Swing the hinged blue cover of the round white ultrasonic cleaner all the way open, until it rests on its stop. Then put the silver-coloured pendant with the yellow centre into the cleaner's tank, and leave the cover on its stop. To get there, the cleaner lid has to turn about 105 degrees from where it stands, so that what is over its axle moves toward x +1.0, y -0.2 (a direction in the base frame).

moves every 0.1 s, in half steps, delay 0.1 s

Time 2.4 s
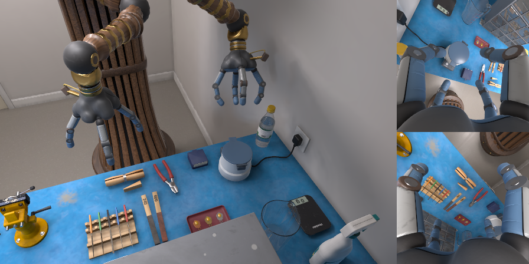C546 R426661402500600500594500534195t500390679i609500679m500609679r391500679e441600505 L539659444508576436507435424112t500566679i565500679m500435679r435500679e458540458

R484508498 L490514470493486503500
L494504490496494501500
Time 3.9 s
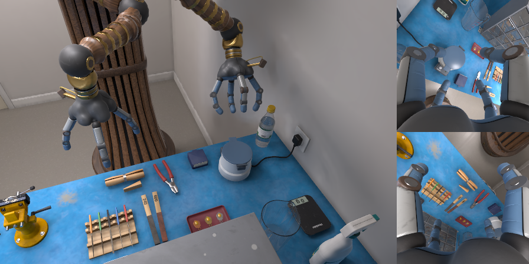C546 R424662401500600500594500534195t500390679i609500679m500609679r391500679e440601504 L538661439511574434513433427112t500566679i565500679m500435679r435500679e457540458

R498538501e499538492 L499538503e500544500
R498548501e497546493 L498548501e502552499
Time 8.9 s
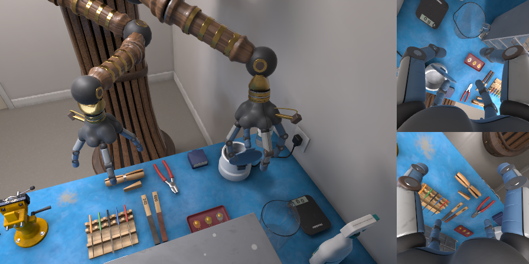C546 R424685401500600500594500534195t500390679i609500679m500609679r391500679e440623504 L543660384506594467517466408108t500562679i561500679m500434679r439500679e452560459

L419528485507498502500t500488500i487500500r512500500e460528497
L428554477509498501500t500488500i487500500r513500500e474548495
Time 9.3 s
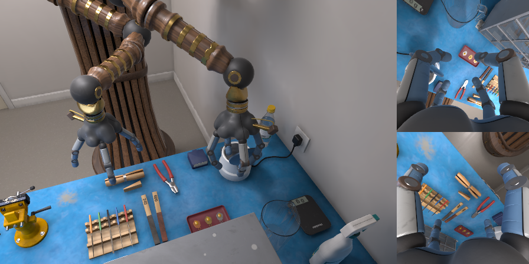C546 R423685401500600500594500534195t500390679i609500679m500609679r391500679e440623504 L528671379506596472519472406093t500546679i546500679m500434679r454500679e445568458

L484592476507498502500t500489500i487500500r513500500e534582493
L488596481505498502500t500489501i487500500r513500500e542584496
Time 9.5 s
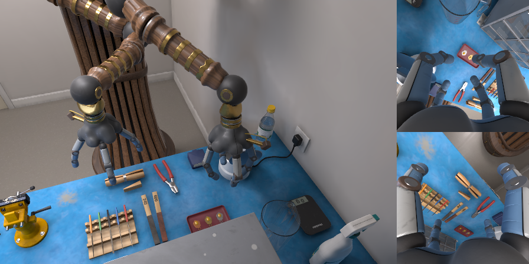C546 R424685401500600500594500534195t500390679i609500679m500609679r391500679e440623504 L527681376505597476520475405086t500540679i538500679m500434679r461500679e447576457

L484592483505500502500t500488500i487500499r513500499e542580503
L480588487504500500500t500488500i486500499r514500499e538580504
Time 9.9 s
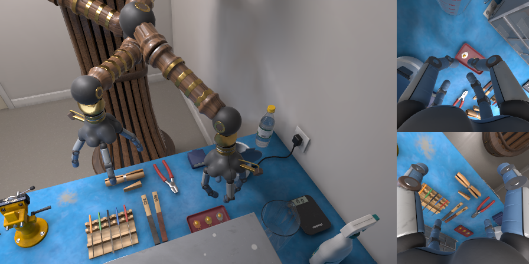C546 R424685401500600500594500534195t500390679i609500679m500609679r391500679e440623505 L523702373505598480520480404071t500525679i523500679m500434679r476500679e453592458

L484542493t500494500i496500500r505500500e524540507
L493520498t500496498i494500497m500507499r506500497e519526505
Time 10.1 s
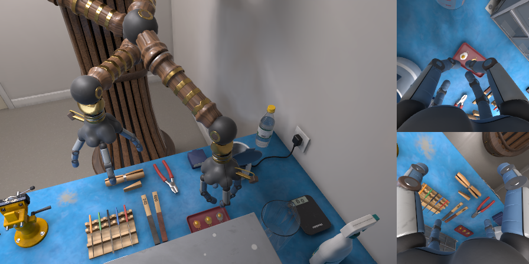C546 R424685401500600500594500534195t500390679i609500679m500609679r391500679e440623504 L521707372505598481521480404067t500521679i521500679m500434679r479500679e455596459

L498502501t500490494i483500491m500519496r517500491
Lt500499500i499500500m500504500r501500500
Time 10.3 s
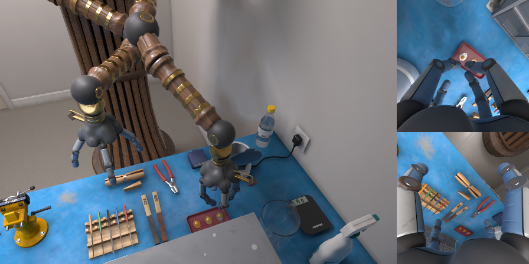C546 R424685401500600500594500534195t500390679i609500679m500609679r391500679e440623504 L521708371505598480521480404057t500517677i515500677m500441678r485500676e455596459

Lm500504501
Lm500504502
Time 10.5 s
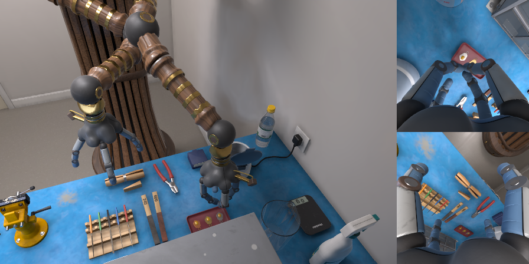C546 R424685401500600500594500534195t500390679i609500679m500609679r391500679e440623504 L521708371505598480521480404054t500517678i515500677m500443678r485500677e455596459

Lm500511501
Lm500512500
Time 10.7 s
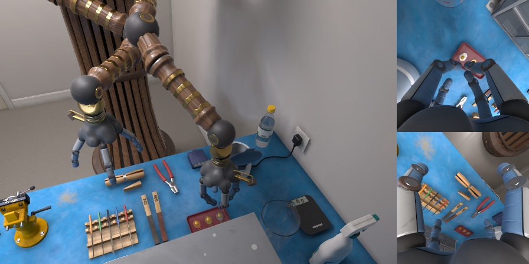C546 R424685401500600500594500534195t500390679i609500679m500609679r391500679e440623504 L521708371505598480521480404050t500518679i518500679m500448679r482500679e455596459

Lm500512500
Lm500513500
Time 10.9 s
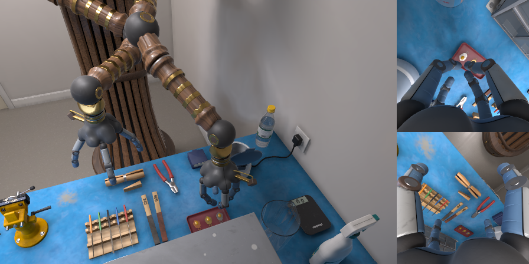C546 R424685401500600500594500534195t500390679i609500679m500609679r391500679e440623504 L521708371505598480521480404043t500518679i518500679m500455679r482500679e455596459

Lm500512500
Lm500513500
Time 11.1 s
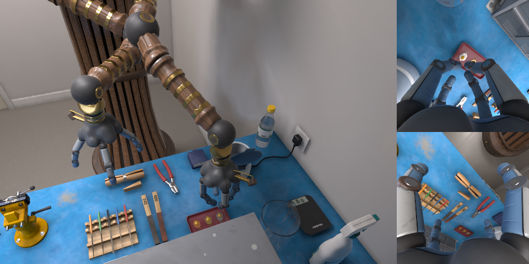C546 R424685401500600500594500534195t500390679i609500679m500609679r391500679e440623504 L521708371505598480521480404036t500518679i518500679m500463679r482500679e455596459

Lm500513500
Lt500502500i499500500m500506500r501500500
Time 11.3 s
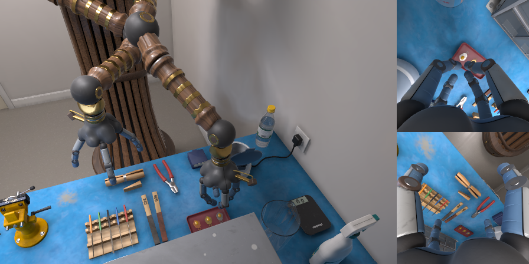C546 R424685401500600500594500534195t500390679i609500679m500609679r391500679e440623504 L521708371505598480521480404029t500518679i518500679m500470679r482500679e455596459

Lm500513494
Lt500501500m500513494
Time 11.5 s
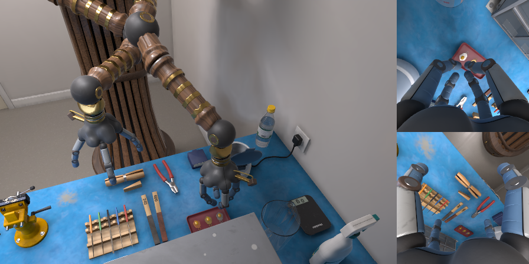C546 R424685401500600500594500534195t500390679i609500679m500609679r391500679e440623504 L521708371505598480521480404026t500520679i518500679m500474678r482500679e455596459

Lm500513493
Lm500512493
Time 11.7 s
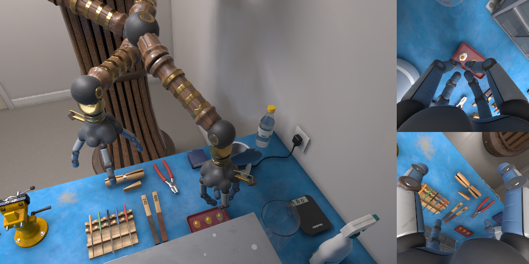C546 R424685401500600500594500534195t500390679i609500679m500609679r391500679e440623504 L521708371505598480521480404017t500520679i517500679m500484674r483500679e455596459

Lm500512492
Lm500512492
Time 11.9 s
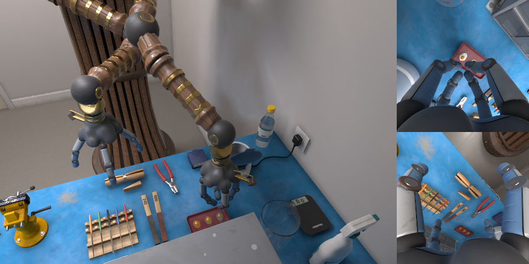C546 R424685401500600500594500534195t500390679i609500679m500609679r391500679e440623504 L521708371505598480521480404010t500520679i517500679m500490669r483500679e455596459

Lm500511491
Lm500511492
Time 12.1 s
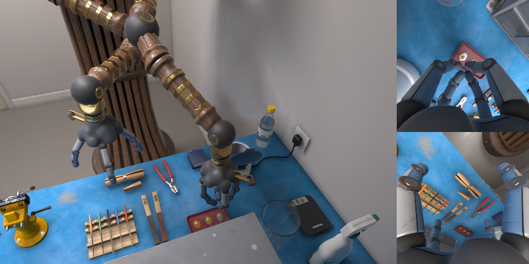C546 R424685401500600500594500534195t500390679i609500679m500609679r391500679e440623504 L521708371505598480521480404003t500520679i517500679m500497665r483500679e455596459

Lm500510493
Lm500508494
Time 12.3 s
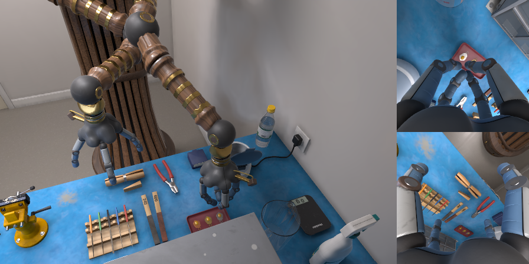C546 R424685401500600500594500534195t500390679i609500679m500609679r391500679e440623504 L521708371505598480521480404000t500520679i517500679m500504660r483500679e455596459

Lm500508494
Lm500508494
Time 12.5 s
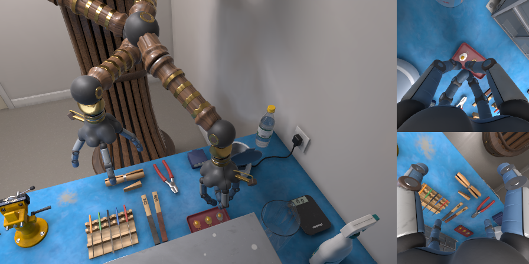C546 R424685401500600500594500534195t500390679i609500679m500609679r391500679e440623504 L521708371505598480521480404000t500520679i517500679m500508657r483500679e455596459

L498506501498502501500m500508494
L499524496m500507494
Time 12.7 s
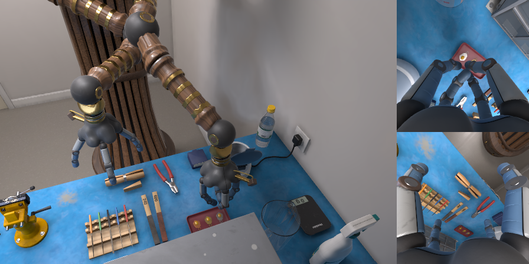C546 R424685401500600500594500534195t500390679i609500679m500609679r391500679e440623504 L521708371504598479521479404000t500520679i517500679m500513653r483500679e455597459

L502540493497502499500m500505496
L502544493497504499500
